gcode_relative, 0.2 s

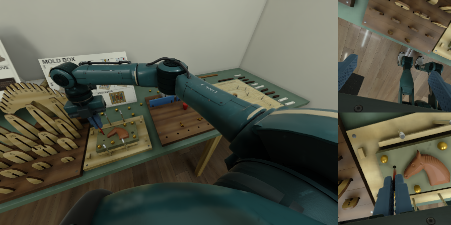R 511 46 81, -5 2 -100, -19 -98 -1, 4. L 438 325 298, 0 0 -100, 0 -100 0, 110. Base. Head -31 43. Camera 100 -43 434, 62 -38 -68, -52 -85 0

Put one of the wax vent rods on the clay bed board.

T1 G91 G1 X-0.7 Y0.8 Z-0.8 A-1.1 B-3.3 C0.0 S0.3
